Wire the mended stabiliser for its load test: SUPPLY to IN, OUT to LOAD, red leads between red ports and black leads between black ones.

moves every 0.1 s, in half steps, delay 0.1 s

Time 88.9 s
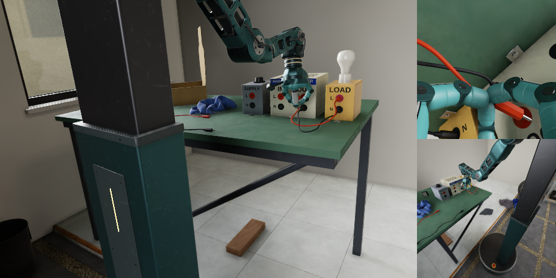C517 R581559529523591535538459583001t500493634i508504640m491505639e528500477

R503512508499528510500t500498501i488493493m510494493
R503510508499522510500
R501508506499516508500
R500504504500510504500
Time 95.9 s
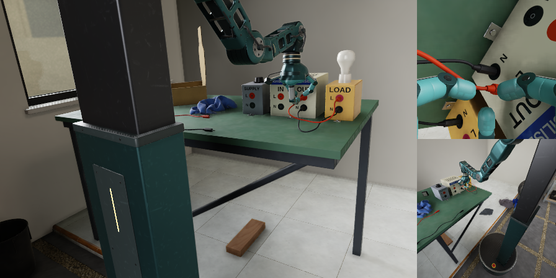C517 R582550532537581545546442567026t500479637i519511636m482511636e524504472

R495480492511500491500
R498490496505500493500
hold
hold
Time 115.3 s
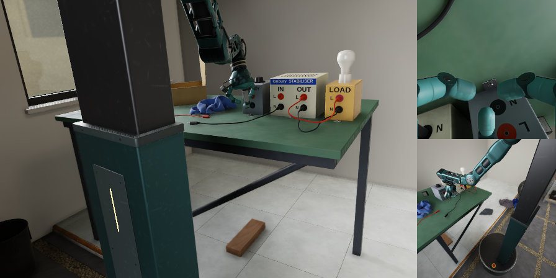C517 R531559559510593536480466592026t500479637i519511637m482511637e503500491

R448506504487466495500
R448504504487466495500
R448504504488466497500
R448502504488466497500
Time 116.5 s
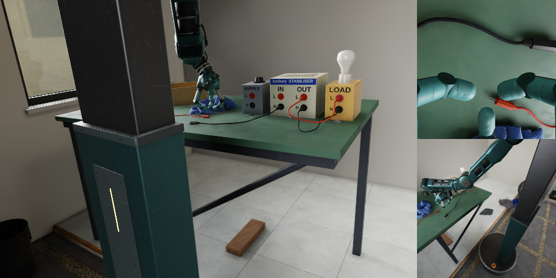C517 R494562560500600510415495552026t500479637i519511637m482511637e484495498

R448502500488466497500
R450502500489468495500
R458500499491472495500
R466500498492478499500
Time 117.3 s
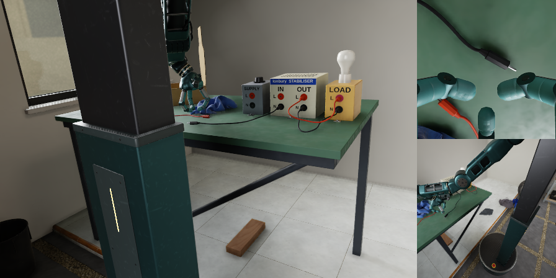C517 R481562559503600499403503525026t500479637i519511637m482511637e475490501

hold
hold
R507512487500498500500
R513524472
R520534464
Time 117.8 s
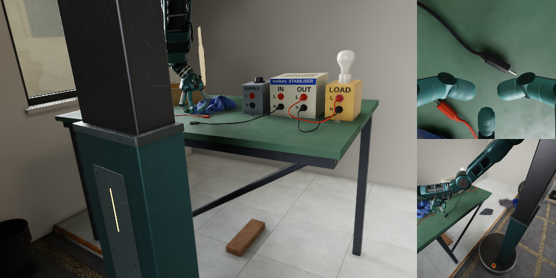C517 R482565556503600499403503524026t500479637i519511637m482511637e476494497

R522538461502500502500
R517538472
R507536489500500500500
R500528500
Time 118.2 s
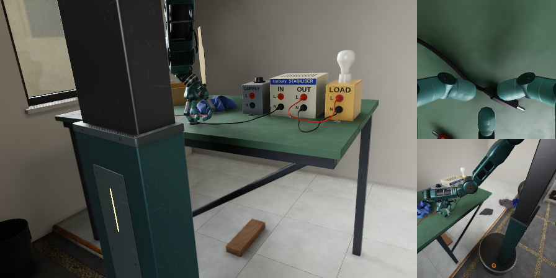C517 R486573550502600500403502524026t500479637i519511637m482511637e478500492

R498518502
R500508500
hold
hold
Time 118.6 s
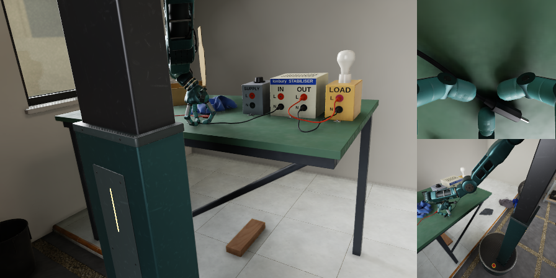C517 R486575551503600500403502524026t500479635i519511637m482511637e478499493

hold
Rt500503502i495497500m504497500
hold
Rt500498501m505497500
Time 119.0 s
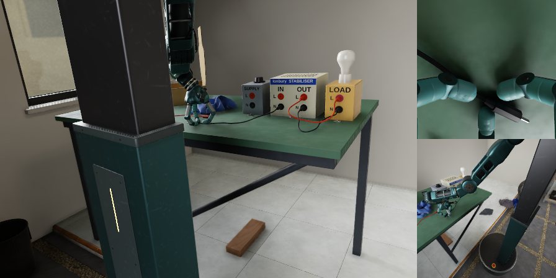C517 R486575551503600500403503524021t500481636i516509637m484509637e478499493

Ri495497500m505497500
Ri495497500m505497500
Rm500500499
Rt500502500i497498497m503498497
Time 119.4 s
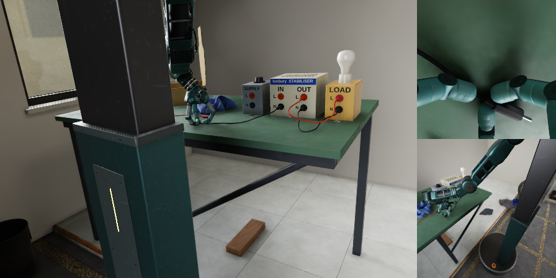C517 R486575551503600500403503524016t500479635i512507638m487507637e478499493

Rt500508497i490494492m511494492
Rt500514493i483490484m518490485
Rt500515491i481489482m520488482
Rt500512494i481489483m520489483
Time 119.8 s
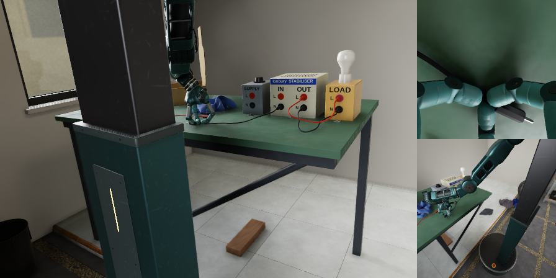C517 R486576551502600500403502524002t500492629i508505634m491505634e478499493

Ri481489483m520488483
Rt500506498i480488483
Rt500506497i479488482m521488482
Rm522488482
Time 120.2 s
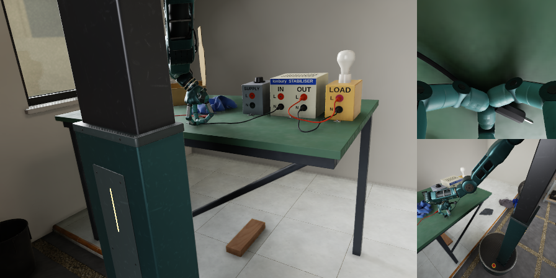C517 R486575551502600500403502524001t500494630i508505635m491505635e478499493

Rt500507496i478487481m522487481
Rt500507495
Rt500508495m523487480
Rt500508494i477487479
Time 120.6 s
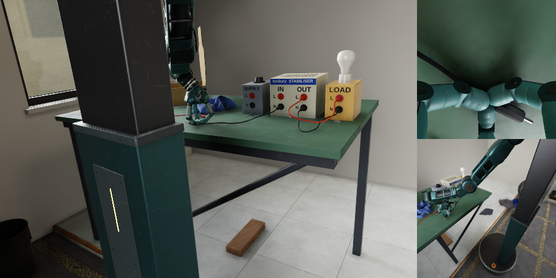C517 R486575551502600500403502524000t500494632i508505636m491505636e478499493

hold
Rt500509494m524486479
Rt500509493
Ri476486478m524486478
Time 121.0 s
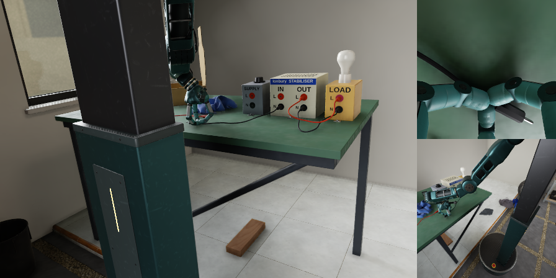C517 R486575551502600500403502524000t500495632i508505636m492505637e478499493

Rt500508493
hold
hold
R500494500
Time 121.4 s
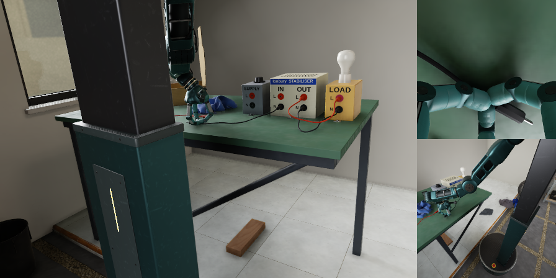C517 R486575551502600500403502524000t500496632i508505637m492505637e478499493

R500484500
R500472500i475486477m525486477
R500464498
R500470498
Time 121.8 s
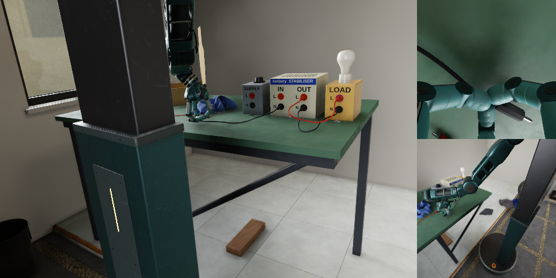C517 R486570551502600500403502524000t500496632i508505638m492505638e478501491

R500480500t500509493i475485475m525485475
R500490502
hold
hold
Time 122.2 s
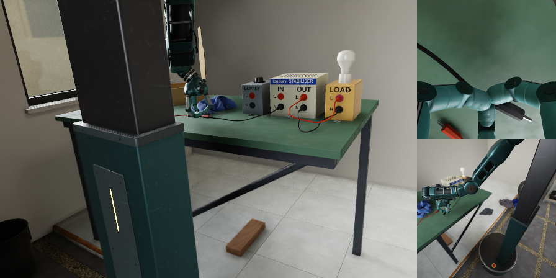C517 R486567551502600500403502524000t500496632i508505638m492505638e478501491

hold
hold
hold
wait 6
R506496501502506500500
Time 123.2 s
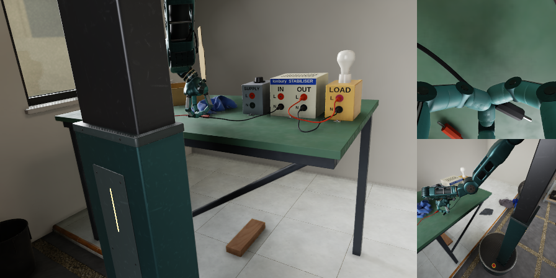C517 R486567551502600500403502524000t500496632i508505638m492505638e478501491

R513494505504514502500
R521490508506524503500
R530488513508530503500
R534490514508534503500
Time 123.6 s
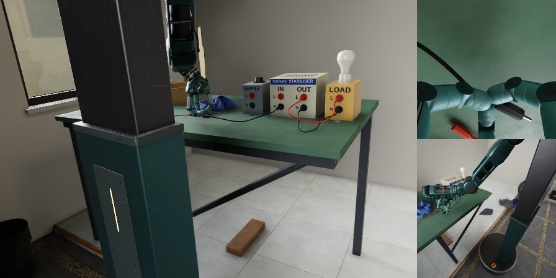C517 R489565552501600503407500537000t500496632i508505638m492505638e481500492

R534494512508534503500
R531496511508534503500
R532496513508536503500
R532498513511536505500
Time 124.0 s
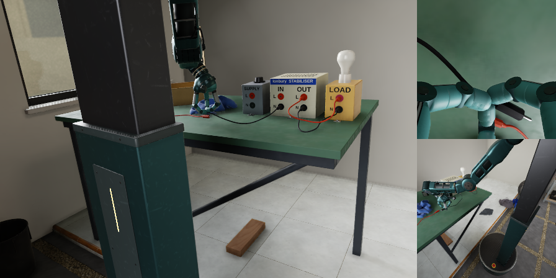C517 R497564556501599511422494562000t500496632i508505638m492505638e486498495

R533500510511534505500
R533500510508534503500
R531498511508536503500
R531498511508536503500
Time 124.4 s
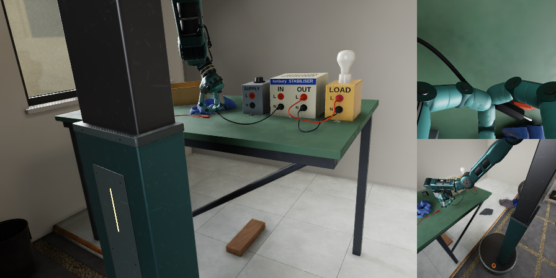C517 R504564558501598518442487580000t500496632i508505638m492505638e490496497

R531500511508534503500
R531498509510534503500
R531496509510536503500
R531498507509534505500
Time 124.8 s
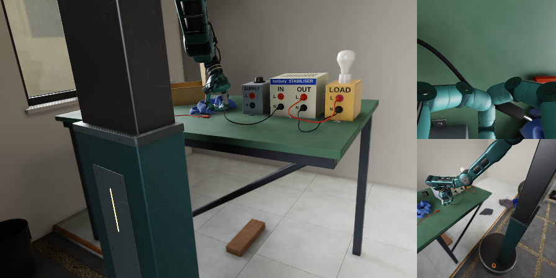C517 R510564560504597523462480590000t500496632i508505638m492505638e495494498

R531496507511534505500
R529496505510536503500
R529494505508536503500
R529492505508534503500
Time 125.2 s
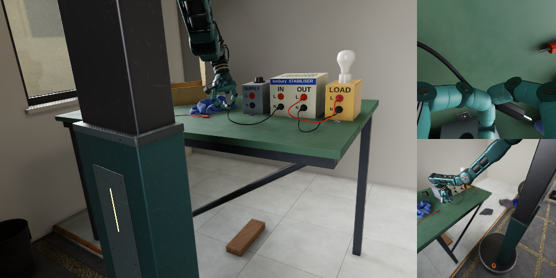C517 R517563562509595529489473595000t500496632i508505638m492505638e499494498

R529492505508534503500
R529492505508534503500
R531492505509536505500
R531490505511536505500
